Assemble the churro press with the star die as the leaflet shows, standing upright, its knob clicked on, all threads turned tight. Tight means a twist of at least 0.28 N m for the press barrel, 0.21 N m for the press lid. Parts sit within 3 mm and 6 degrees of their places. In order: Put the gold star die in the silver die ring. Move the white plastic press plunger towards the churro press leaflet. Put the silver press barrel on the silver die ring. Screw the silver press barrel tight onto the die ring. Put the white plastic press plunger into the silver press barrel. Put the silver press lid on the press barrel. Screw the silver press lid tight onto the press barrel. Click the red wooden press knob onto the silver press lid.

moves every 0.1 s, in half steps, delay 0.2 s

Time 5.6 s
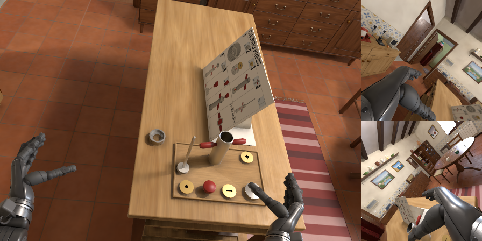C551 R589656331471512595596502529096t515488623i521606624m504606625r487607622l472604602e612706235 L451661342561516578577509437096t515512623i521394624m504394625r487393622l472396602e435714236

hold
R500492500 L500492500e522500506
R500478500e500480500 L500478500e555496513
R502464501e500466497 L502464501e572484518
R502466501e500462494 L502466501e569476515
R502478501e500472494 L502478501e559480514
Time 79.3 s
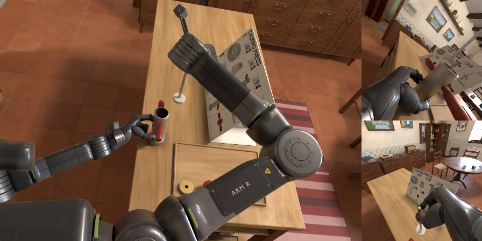C551 R530632412474580554590500544000t515534624i516553626m506545564r490542556l478542551e576610322 L517706401597523504504500400043t515483624i524425625m506425625r490459563l479461557e410687326

R454496452499492502500 Ll501499498
R463504463500494500500 Li498525493r500500497l500500498
R472506471500496500500 Ll500500498
R482510481
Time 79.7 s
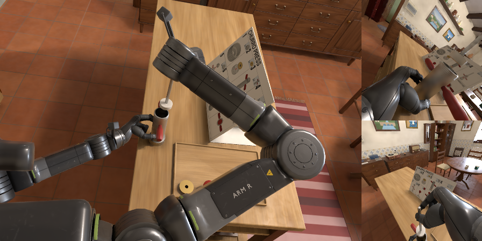C551 R521631403470580552587501549000t516534624i516554626m506545563r490543556l478542551e576609322 L517706401597523504504500400043t515483624i523425625m506425625r490459560l479460554e410687326

R489508491500498500500 Lr500499497l500499498
R495506496
R497502497
Lr499499499l500499499
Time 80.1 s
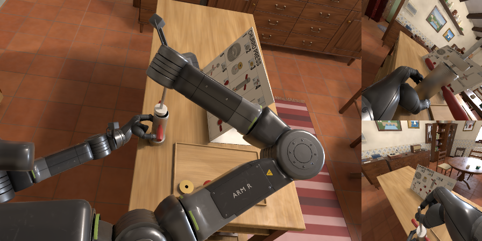C551 R519633401470580552587501550000t516534624i516554626m506545563r490543556l478542551e576610322 L517706401597523504504500400043t515483624i524425625m506425625r491459557l479459552e410687326

hold
Rt500509498
hold
R500496497
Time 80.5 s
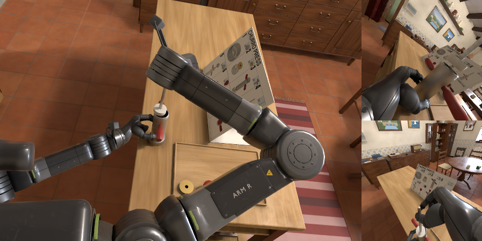C551 R519633401470580552587501550000t516534624i516554626m506545563r490543556l478542551e576610322 L517706401597523504504500400043t515483624i524425625m506425625r490458556l478458551e410687326

R501498498
R501500498
R501502498
R501504498
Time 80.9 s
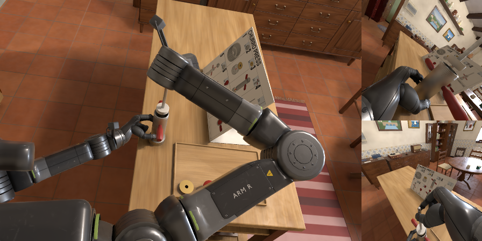C551 R519633401470580552587501550000t515534625i516554626m506545563r490543556l478542551e576610322 L517706401597523504504500400043t515483624i524425625m506425625r490458556l478458551e410687326

R501506498
R501508498
R500508497
R500506497
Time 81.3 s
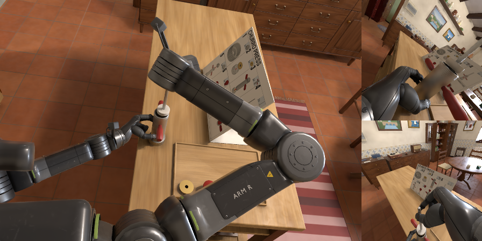C551 R520635401470580552587501550000t515534625i516554626m506545563r490543556l478542551e577611321 L517706401597523504504500400043t515483624i524426625m506425625r490458556l478458551e410687326

R500506497
R498506499 Lt504455483m500523492r500499499
hold
hold
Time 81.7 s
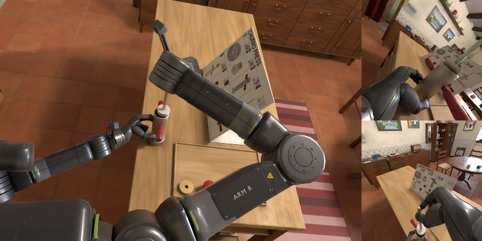C551 R520636401469579553587500550000t516534625i516553626m506545563r490543556l478542551e577612321 L517706401597523504504500400043t515483624i524425625m506425625r490457556l478458551e410687326

hold
R498502499
R498500499
R497496497
R497492497
R498488499
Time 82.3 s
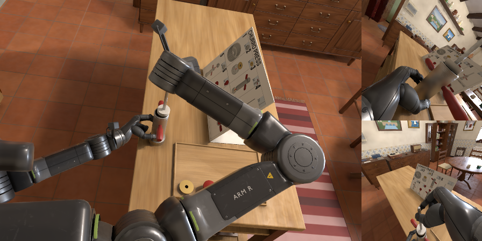C551 R520636401469580552587501550000t516534625i516553626m506545563r490543556l478542551e577612321 L517706401597523504504500400043t515483624i524426625m506425625r490457556l478458551e410687326

R498486499
R497488497
R497490497
hold
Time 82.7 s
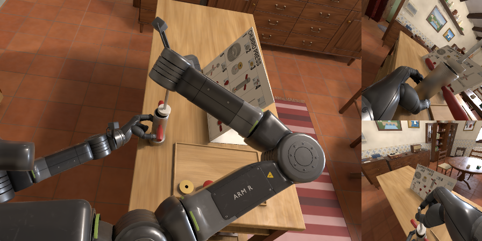C551 R520634401470580552587501550000t515534625i516554626m506545563r490543556l478542551e577611321 L517706401597523504504500400043t515483624i524426625m506425625r490457556l478458551e410687326

hold
hold
Re502496494
R495498496
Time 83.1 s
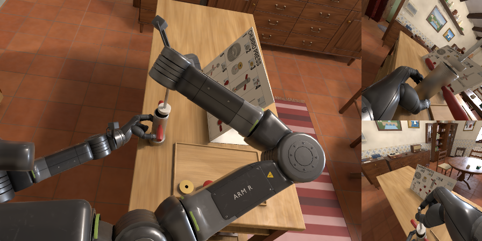C551 R520634401470580552587501550000t515534625i516554626m506545563r490543556l478542551e576611321 L517706401597523504504500400043t515483624i524426625m506425625r490457556l478458551e410687326

R493498496
R493500496
R494504498
R494506498
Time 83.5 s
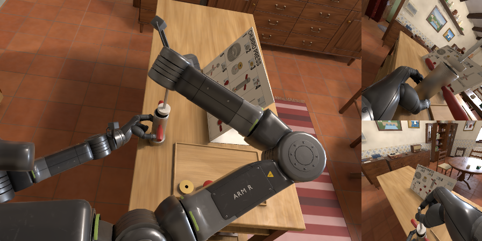C551 R519634401470580552587501550000t515534625i516554626m506545563r490543556l478542551e576610321 L517706401597523504504500400043t515483624i524426625m506425625r490457556l478458551e410687326

R494508498
R495508496
R497506497
R497504497
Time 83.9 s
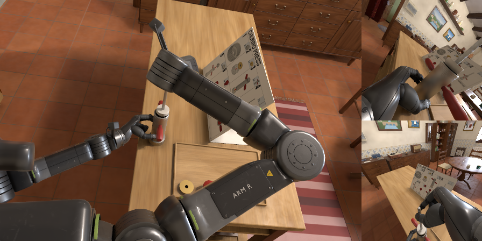C551 R519636401470580552587501550000t515534625i516554626m506545563r490543556l478542551e576610322 L517706401597523504504500400043t515483624i524426625m506425625r490457556l478458551e410687326

hold
hold
hold
R498516496
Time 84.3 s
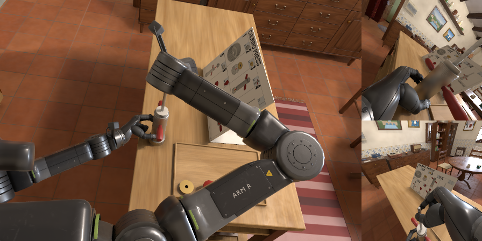C551 R519637401470580552587501550000t515534625i516554626m506545563r490543556l478542551e576611322 L517706401597523504504500400043t515483624i524426625m506425625r490457556l478458551e410687326

R500538497
R498564499
R498580499
R498594496e507528498
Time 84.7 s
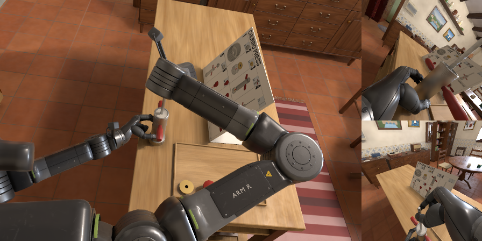C551 R519644401470580552587501550000t515534625i516554626m506545563r490543556l478542551e577614322 L517706401597523504504500400043t515483624i524426625m506425625r490457556l478458551e410687326

R498598496t502510497e506524500
R497592497
R497580497
R497558497
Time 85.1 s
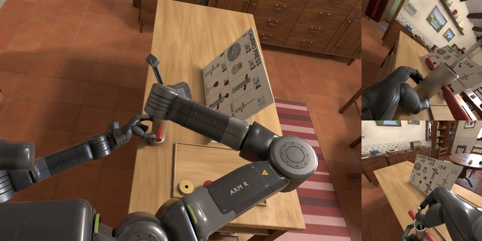C551 R519664401470580552587501550000t516534625i516554626m506545563r490543556l478542551e577619323 L517706401597523504504500400043t515483624i524426625m506425625r490457556l478458551e410687326

R498536496
R500516497
hold
hold
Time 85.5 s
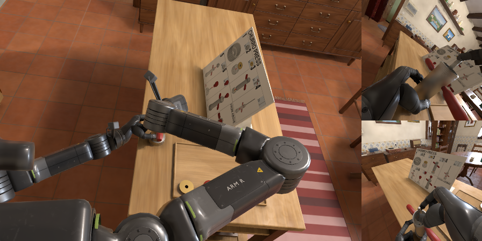C551 R519673401470580552587501550000t516534625i516554626m506545563r490543556l478542551e577622324 L516706401597523504504500400043t515483624i524426625m506425625r490457556l478458551e410687326

hold
Rt501505499i501495499
R497496497499502502500t499500500i500499500
R500488494t500499500i500501500
R504478490500500500500t500498500
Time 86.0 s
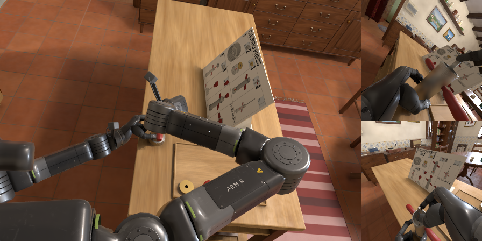C551 R519673401470580552587501550001t516534625i516554626m506545563r490543556l478542551e577622324 L516706401597523504504500400043t515483624i524426625m506425625r490457556l478458551e410687326

R507464482501498498500t501499500i500503500
R510454477t500499500i499505500
R510460479t500495499i498515499m500499504r500500503l500499503
R506470484i498517498m500499506r500499504
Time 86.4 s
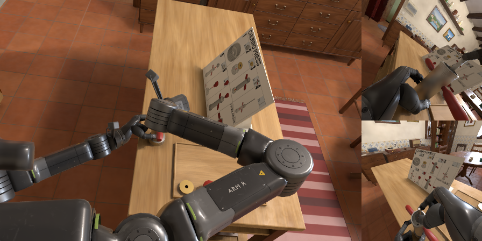C551 R520668398469580552587501550004t515530625i517553626m506545563r490543556l478542551e579622320 L517706401597523504504500400043t515483624i524426625m506425625r490457556l478458551e410687326

R501484493t500498499i499509498r500498507l501498506
Rt500502500i500501500l500499503
Rt500503500m500500502r500501503
Ri500497500m500500502r500500502l500500502
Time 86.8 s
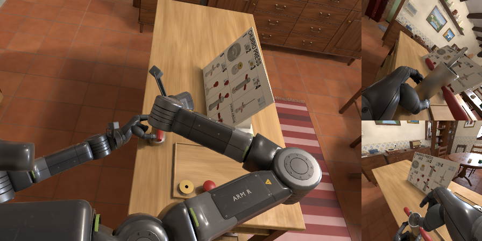C551 R521664396469580552587501550014t515527624i515567625m506544568r490541562l478540555e580621318 L516706401597523504504500400043t515483624i524426625m506425625r490457556l478458551e410687326

Rm500500502r500500502
Rm500500505
Rt500494502i500508502m499500510
Rt499481503i502521503m499506528l501499501
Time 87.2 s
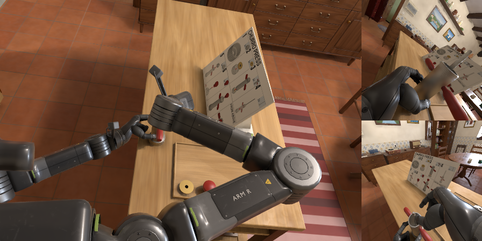C551 R521664396469580552587501550010t515529624i515564625m506543571r490541565l478540558e580621318 L517706401597523504504500400043t515483624i524426625m506425625r490457556l478458551e410687326

Rt500468500i505532500m498530545
Rt500467497i505529497m501552542r500499501
Rt501477496i502520496m502550524l500500501
Ri504510498m501535506
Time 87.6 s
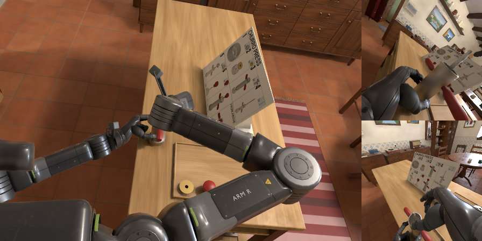C551 R521664396469580552587501550069t515499626i520596627m506570619r490541565l479539559e580621318 L516706401597523504504500400043t515483624i524426625m506425625r490457556l478458551e410687326

Rt500496499m500517500
hold
hold
R514502491497492497500t500507502i500498501m500498500
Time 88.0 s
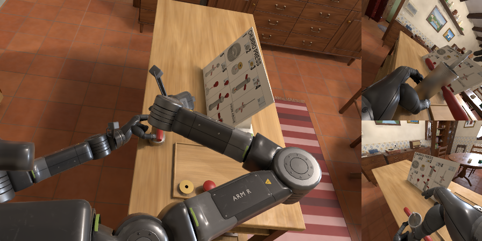C551 R521664396469580552587501550096t515488623i523606624m506605625r490540566l478539560e580621318 L516706401597523504504500400043t515483624i524426625m506425625r490457556l478458551e410687326

R531510482495480493500t500511501i500493501m500492500
R557520470492466491500t500511501i500489501m500488500 Lt504454482
R575528462489454488500t500510500i500490500m500488500
R591534457488446487500t500504500m500495500
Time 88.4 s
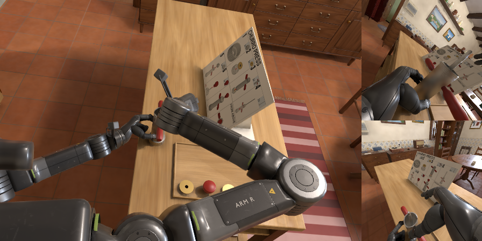C551 R527666393467583545580500560085t515498625i523598627m506598625r490540566l478539560e585626307 L516706401597523504504500400043t515483624i524426625m506425625r490457556l478458551e410687326

R593538454488442484500t500503500i500499499m500495500
R596538453490440481500i500501500m500499500
R596538453491438479500i500499500e498504405
R592536455494440479500t500501500m500499500e496488428
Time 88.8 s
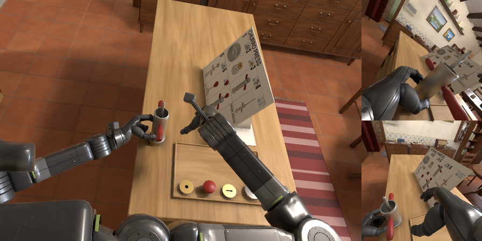C551 R546674383462590523550499586074t515503625i523593625m506591625r490540566l478539560e588636280 L517706401597523504504500400043t514483624i524425625m506425625r490457556l478458551e410687326

R591536457496442478500t500506500i500497500m500497500r500500498l501500499e495492451
R589538455498442477500t500501500m500499500r500501500l501500500
R589536455498442477500t500503500m500498500r500500499
R592540452498440477500t500497500m500501500r500500501
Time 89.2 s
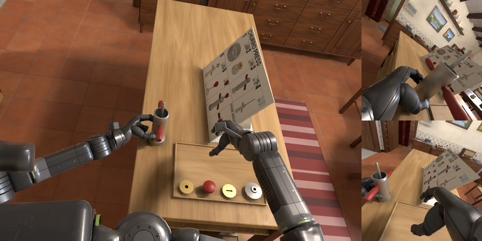C551 R566682373470595505512498599068t515507625i523590626m506589625r490540565l479539559e587635269 L517706401597523504504500400043t514483624i524425625m506425625r490457556l478458551e410687326

R593542451501438477500e499518502
R597542449504436477500e499522504
R596542448508436478500
R589542450510440479500
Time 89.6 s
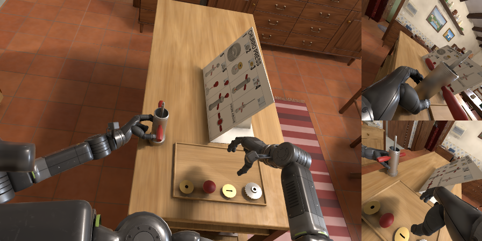C551 R586692362485599496470499595071t515504625i523590626m506590625r490540566l479539560e586638267 L517706401597523504504500400043t514483624i524425625m506425625r490457556l478458551e410687327

R581546456510444479500
R559546469506458484500
R530544484504474490500
R508532494501488496500
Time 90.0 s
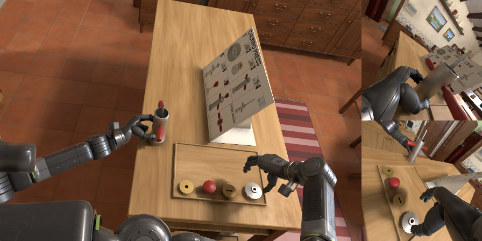C551 R603701354498600499437499578071t515504625i523590626m506590625r490540566l479539560e587640270 L517706401597523504504500400043t514483624i524425625m506425625r490457556l478458551e409687327

hold
hold
hold
hold
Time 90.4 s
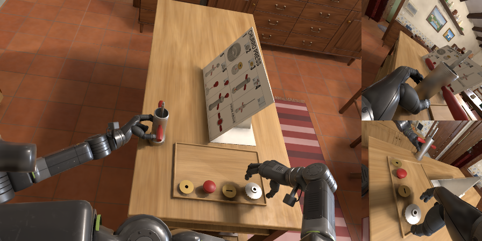C551 R604705353500600500433500574071t515504625i523590626m506590625r490540566l479539560e587640272 L517706401597523504504500400043t514483624i524425625m506425625r490457556l478458551e409687327

R497498500
R496498502
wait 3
R497512500t500504500i500496500m500495500
R497526500
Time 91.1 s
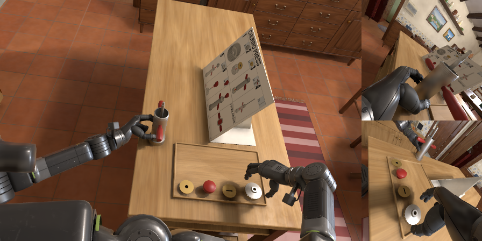C551 R604706353500600500433500574071t515504625i523590626m506590625r490540566l479539560e587640272 L517706401597523504504500400043t514483624i524425625m506425625r490457556l478458551e409687327

R500536500t500504500i500496500m500495500
R500538500t500504500i500496500m500495500
R498536499i500496500m500495500
R497530500t500503500i500496500m500495500
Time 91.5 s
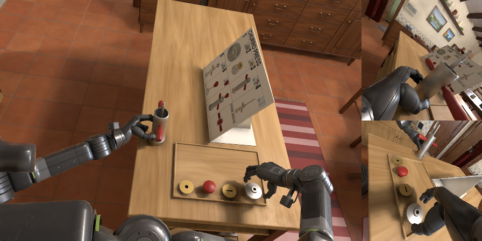C551 R604711353500600499433500574062t515508625i523586626m506585625r490540566l479539560e587641274 L517706401597523504504500400043t514483624i524425625m506425625r490457556l478458551e409687327

R497516500t500504500i500495500m500498500
Rt500499500i500495500m501500500
R497500497t500508499i500497499m500496499r500500499
Rt501527496i499489499m500487497r500500497l500500498
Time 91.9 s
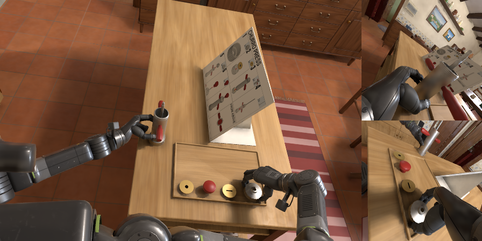C551 R604717353500600500433500574056t515510625i523581626m506581625r490540566l479539560e587641276 L517706401597523504504500400043t514483624i524425625m506425625r490457556l478458551e409687327

Rt503543488i498480496m499479494l500500497
Rt504546486i498478496m500478493r500500497
Rt505547485i498475495m500475493r500500497l501501497
R497488500r500500497
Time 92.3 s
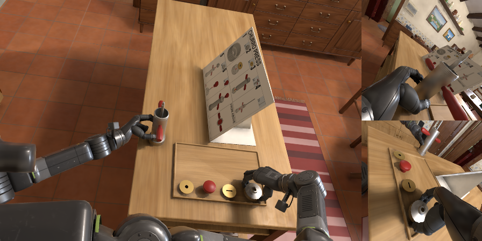C551 R604717353500600500433500574052t515513624i523580625m506580625r490540564l479539557e587641276 L517706401597523504504500400043t514483624i524425625m506425625r490457556l478458551e410687327

R497470500500498500500r500500497l501501498
R488446505501494498500t504543487i498478496m499478493r500500497l500500498
R468428515500490500500t504537490i498482497m499481495l500500498
R441422528500484500500t503532493i498485498m500484496r500501497l500500498
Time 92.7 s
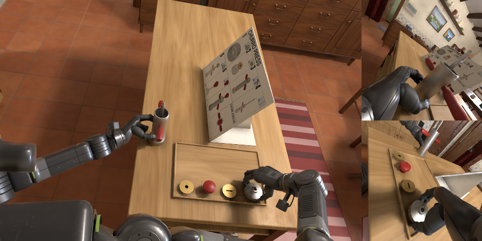C551 R604714353500600500432500574052t515512625i524579625m506579625r490540560l479540554e587640274 L517706401597523504504500400043t514483624i524425625m506425625r490457556l478458551e409687327

R417428544500480500500t503527494i498486498m500486496l500501498e503492518
R402436552500476500500t502525496i499487499m500487497e504490532
R396438556500474500500t501524496i499488498r499501499l500501499e505486546
R396440553500474500500t501529494i499485498m500485496l500501499e504480551 Lt506454482m499523493
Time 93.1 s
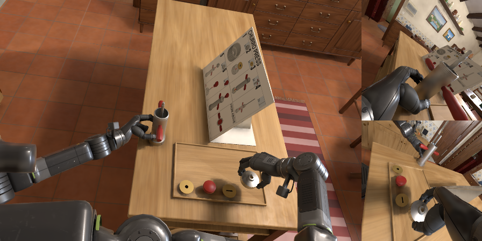C551 R594701358500600500425500567053t516512625i524580625m506579625r490541557l479540552e587639274 L517706401597523504504500400043t514483624i524425625m506425625r490457556l478458551e409687327

R396440553499476502500t501534492i498483497m500483495r500502499e501480559
R395438554499474502500t502541489i498480496m500480494
R395438554500474500500t503545486i498478495m500478493
R396438553500474500500
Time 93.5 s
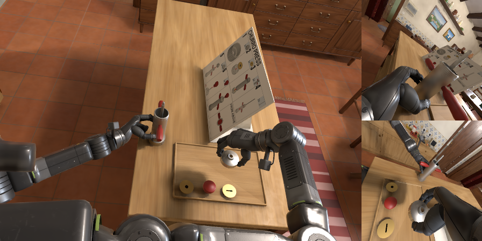C551 R571687371500600500414500550052t516512624i524580625m506579625r490542556l478542551e588634288 L517706401597523504504500400043t515483624i524425625m506425626r490457556l478458551e410687326

R396438553502476501500t504544487
R396438553502474501500t503541488i498479496m500479493
R396438553500474500500t503537491i498482497m500481495
R396440553500474500500t502533492i498484497m500484495e463452592
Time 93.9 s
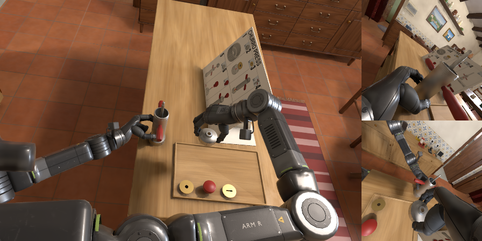C551 R550675383500600500406500534052t515512624i524579625m506579625r490543556l478542551e585627305 L517706401597523504504500400043t515483624i524425625m506425626r490457556l478458551e410687326

R396440553500476500500t502530494i498486498m500485496
R401444550502476501500t502527495i498487498m500486497
R407452546500478500500m500487497
R429474533500482500500t502526495
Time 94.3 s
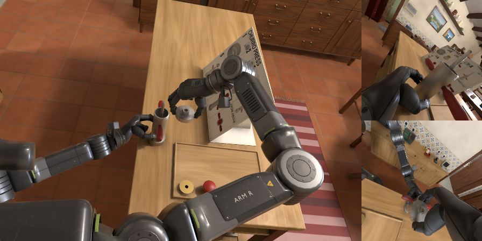C551 R530663394501600500401501516053t515512624i524580625m506579625r490543556l478542551e577618324 L517706401597523504504500400043t515483624i524425625m506425626r490457556l478458551e410687326

R460504518500490500500t502531494i498485498m500485496
R486520504502496501500t503537491i498482497m500482495
R498514499502498501500t503541489i498480496m500480494
Ri498479496
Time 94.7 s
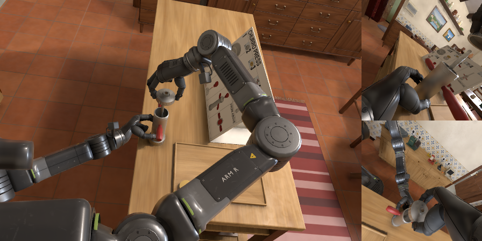C551 R517661401501600499400501505053t516512624i524580625m506579626r490543556l478542551e570616332 L516706401597523504504500400043t515483624i524425625m506425626r490457556l478458551e410687326

hold
R497496497t503540489i498480496
hold
Rt503537491i498481497m500481495
